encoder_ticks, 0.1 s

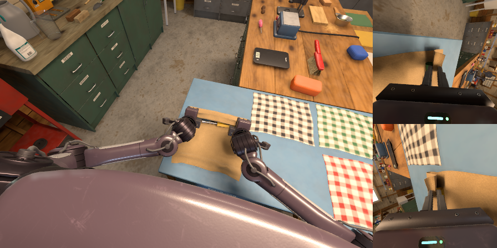R joints 14 36 -60 112 32 -61 -53, 515 -112 927, 76 -1 -65, -65 1 -76, 9. L joints 18 35 -64 111 33 -62 -52, 516 92 927, 76 -1 -65, 65 -1 76, 12. Torso joints 822. Base. Camera 120 18 1518, 50 14 -86, 27 -96 0
2212,2463,1366,3319,2417,1353,1446,9,2249,2448,1324,3305,2419,1341,1451,12,822,0,0,2048

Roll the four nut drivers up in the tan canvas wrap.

2212,2464,1365,3320,2418,1353,1446,8,2249,2448,1323,3305,2420,1342,1450,17,822,0,0,2048
